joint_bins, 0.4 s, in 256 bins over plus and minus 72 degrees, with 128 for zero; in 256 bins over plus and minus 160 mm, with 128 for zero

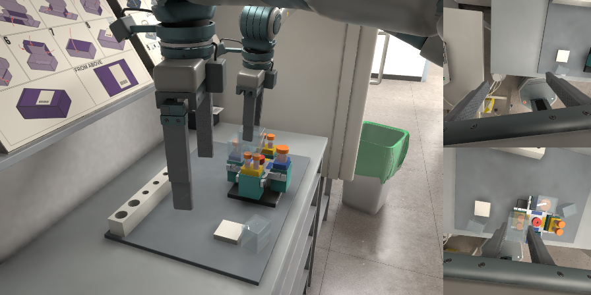R joints 116 31 -112 107 -76 81 -97, 585 -160 1135, 6 -9 -99, -22 -97 8, 43. L joints 122 33 -112 90 -64 87 -129, 634 205 1231, 0 0 -100, 0 -100 0, 128. Torso joints 788. Base. Camera 523 620 1484, 15 -88 -45, -99 -16 -2

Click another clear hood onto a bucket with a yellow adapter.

128 129 127 130 127 128 130 66 128 128 128 128 128 128 128 255 128 128 128 128
